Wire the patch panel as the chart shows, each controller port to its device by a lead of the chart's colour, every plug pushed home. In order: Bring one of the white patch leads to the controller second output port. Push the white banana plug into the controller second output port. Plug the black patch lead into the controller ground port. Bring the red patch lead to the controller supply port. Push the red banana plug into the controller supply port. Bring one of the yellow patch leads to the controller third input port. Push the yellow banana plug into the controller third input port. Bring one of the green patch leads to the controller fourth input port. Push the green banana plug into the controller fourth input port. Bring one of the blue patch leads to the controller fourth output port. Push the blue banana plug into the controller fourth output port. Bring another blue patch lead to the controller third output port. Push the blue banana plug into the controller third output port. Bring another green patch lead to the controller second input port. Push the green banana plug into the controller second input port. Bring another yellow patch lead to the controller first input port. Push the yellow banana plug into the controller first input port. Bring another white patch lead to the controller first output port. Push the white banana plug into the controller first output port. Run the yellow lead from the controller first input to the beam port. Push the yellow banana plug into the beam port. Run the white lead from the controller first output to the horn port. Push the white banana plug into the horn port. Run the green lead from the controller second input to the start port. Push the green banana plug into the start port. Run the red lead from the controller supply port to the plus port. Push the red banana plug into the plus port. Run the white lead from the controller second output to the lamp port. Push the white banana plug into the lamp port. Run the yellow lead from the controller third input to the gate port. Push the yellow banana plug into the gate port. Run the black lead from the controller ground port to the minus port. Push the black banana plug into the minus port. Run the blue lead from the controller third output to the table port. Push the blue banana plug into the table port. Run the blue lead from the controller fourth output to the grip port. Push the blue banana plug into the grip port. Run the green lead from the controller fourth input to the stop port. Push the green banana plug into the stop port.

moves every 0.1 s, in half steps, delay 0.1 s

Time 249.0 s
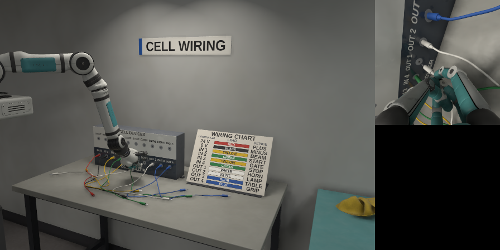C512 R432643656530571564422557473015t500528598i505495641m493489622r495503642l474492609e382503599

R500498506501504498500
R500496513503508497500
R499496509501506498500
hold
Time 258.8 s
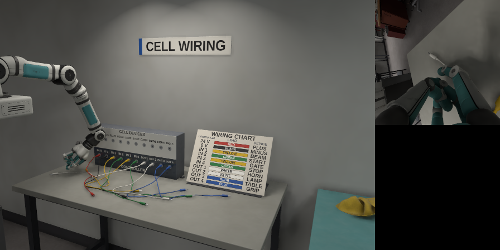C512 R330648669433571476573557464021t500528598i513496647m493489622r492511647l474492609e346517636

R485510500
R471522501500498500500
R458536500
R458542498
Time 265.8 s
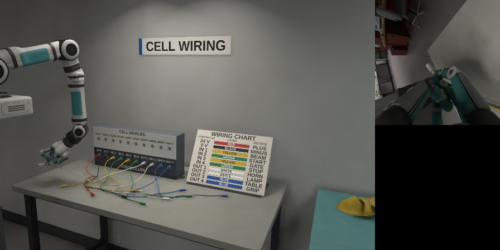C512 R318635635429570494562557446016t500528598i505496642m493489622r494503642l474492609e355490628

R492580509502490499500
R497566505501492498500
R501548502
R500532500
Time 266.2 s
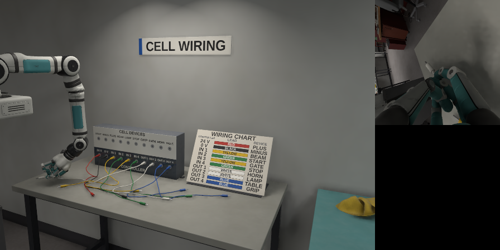C512 R316653637430571489566557451016t500528597i505496642m493489622r494503642l474492609e352507632

R499516498
hold
hold
hold
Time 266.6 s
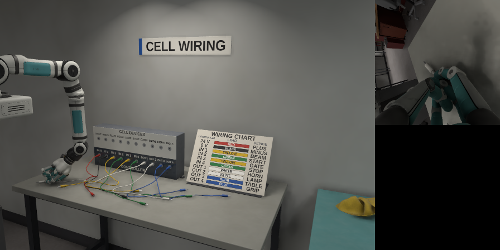C512 R316657637431571489566557452016t500528598i505496642m493489622r494503642l474492609e352512633

hold
Ri509500505r498508505
hold
hold
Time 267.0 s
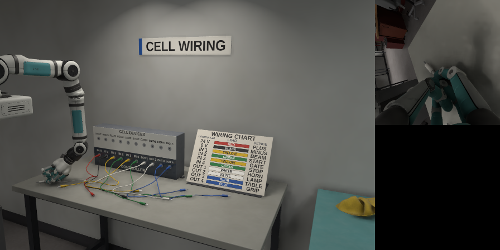C512 R316657637431571489566557452016t500528598i505496642m493489622r494504642l474492609e352512633

Ri507500503r497507504
Ri510500505r496511505
Ri512501505r496514505
Ri513502505r497515505
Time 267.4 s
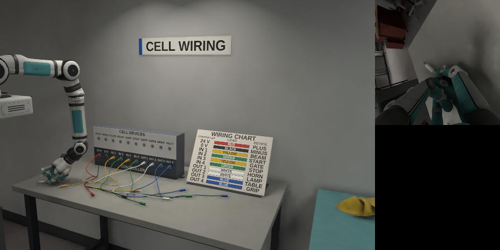C512 R316657637431571489566557452019t500528598i511495645m493489622r492508645l474492609e352511633

R499502498500500500500i515503505r498516505
Ri515504505r499516505
hold
hold
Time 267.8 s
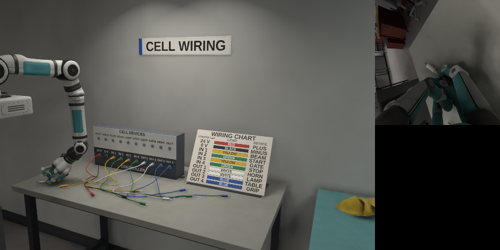C512 R316656637430571489566558452021t500528598i514496646m493489622r491512646l474492609e352511633

R502480499
R504452499502502499500
R515428493i493498497r501492498
R532412488500502500500r501487496
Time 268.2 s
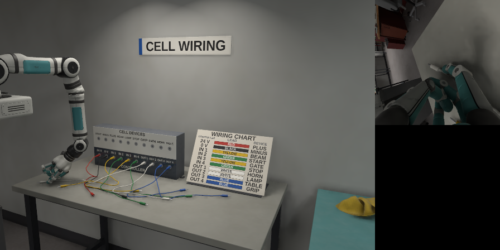C512 R317650638430571490566558452029t500528598i526499651m493489622r491525651l474492609e353502631

R554410484498502501500i489497496r501488496
R573420478498504501500
R592448472i499500500
R604478470501504502500
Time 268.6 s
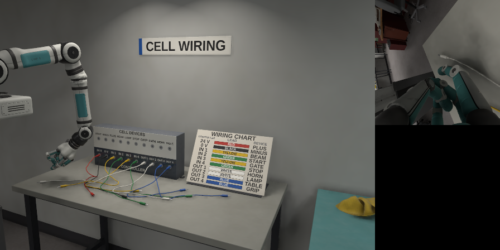C512 R327633635430571491565557450021t500528598i514495647m493489622r491512647l474492609e358489625

R608508469499504502500
R602530471498504501500
R580552475
R554568484
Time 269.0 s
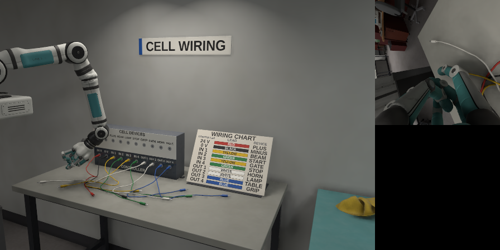C512 R350634629429571494563558448021t500528598i514495647m493489622r491512647l474492609e371492613

R526564490
R507550496
R500528500
hold
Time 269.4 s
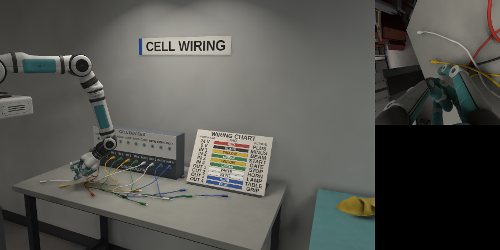C512 R358646626429570493562558447021t500528598i514495647m493489622r491511647l474492609e375506611

hold
R498498499
hold
hold
hold
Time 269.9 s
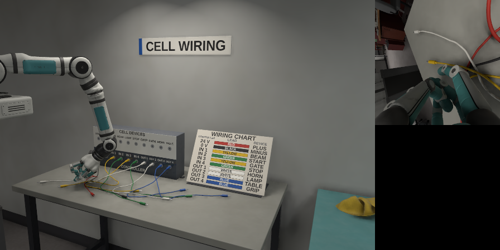C512 R358648627430571493563557447021t500528598i514495647m493489622r491511647l474492609e375507611

hold
R498498499
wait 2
R498500499
hold
R496500499
R485508500
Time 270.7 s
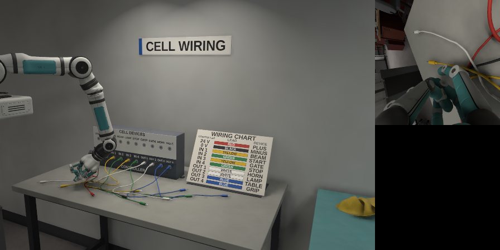C512 R357648627430571493563557447021t500528597i514495647m493489622r491511647l474492609e375507611

R471520502
R460536506
R458544507
R471534501
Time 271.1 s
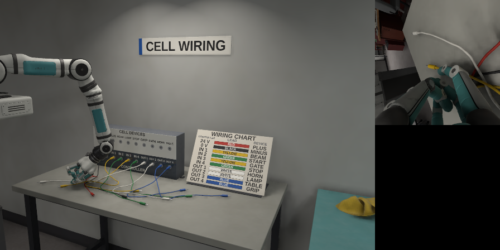C512 R352652628430571493563557447021t500528598i514495647m493489622r491511647l474492609e373511613

R489518499
R499508498
Ri505504502r503505502
R497504497i508506503r505509503
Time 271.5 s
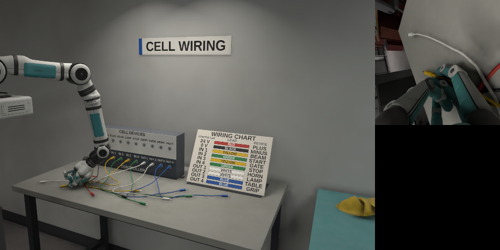C512 R349657628429571493563558448020t500528598i510493645m493489622r490508645l474492609e372515615

Ri510508504r505510503
Ri512507504r504512504
Ri513507504r503513504
hold
